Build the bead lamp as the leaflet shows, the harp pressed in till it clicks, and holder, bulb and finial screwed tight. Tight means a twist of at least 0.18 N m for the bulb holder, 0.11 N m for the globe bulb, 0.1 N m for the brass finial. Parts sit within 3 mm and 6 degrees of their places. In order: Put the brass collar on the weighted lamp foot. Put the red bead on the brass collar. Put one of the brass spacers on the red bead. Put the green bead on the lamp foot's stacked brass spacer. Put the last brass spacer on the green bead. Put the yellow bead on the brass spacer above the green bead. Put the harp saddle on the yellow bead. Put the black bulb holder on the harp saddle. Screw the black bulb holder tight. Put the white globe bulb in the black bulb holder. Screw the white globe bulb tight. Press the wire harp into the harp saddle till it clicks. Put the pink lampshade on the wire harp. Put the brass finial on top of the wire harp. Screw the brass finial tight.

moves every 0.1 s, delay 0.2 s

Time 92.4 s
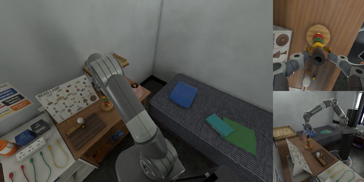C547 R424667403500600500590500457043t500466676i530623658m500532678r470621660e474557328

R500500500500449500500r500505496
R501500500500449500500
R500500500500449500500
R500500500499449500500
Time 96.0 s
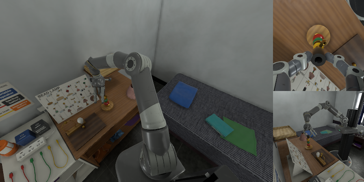C547 R424667403500600500501500400027t500474675i530621660m500524678r470618663e501566350

R500499500500533500500i500492505r500498501
R500499500501546500500i500492505r500498501
R500499501501550500500i500492505r500497502
R500499501500549500500i500492504r500495503
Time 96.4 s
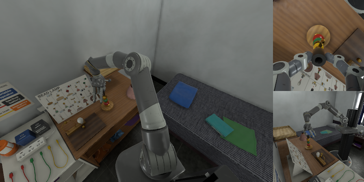C547 R424667403500600500478500402025t500475675i530611667m500524678r470610669e500565349

R500499501500549500500i500492504e495497495
R500499502501550500500i500493504
R500499501501551500500r500497502
R501500501500551500500i500495503r500497502
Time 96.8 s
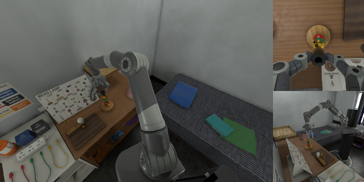C547 R424667403500600500417500444025t500475675i530601673m500524678r470605672e497563347

R501500501500552500500
R502499502500552500500t500523490r500500499
R501500502500552500500
R502500502500552500500r500499500
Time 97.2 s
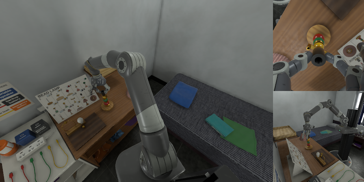C547 R424667403500600500402500520025t500475675i530595676m500524678r470602674e493561343

R502500501500552500500r500495502e493496494
R502500501500552500500
R502500501500552499500r500495502
R502500500500552499500
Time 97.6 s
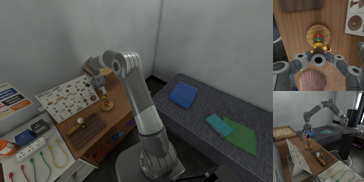C547 R424667403500600500445500584025t500475675i530595676m500524678r470600674e490559340

R502500500500552500500
R502500500500551500500
R502500500500552500500e492498493
R502500500500552500500
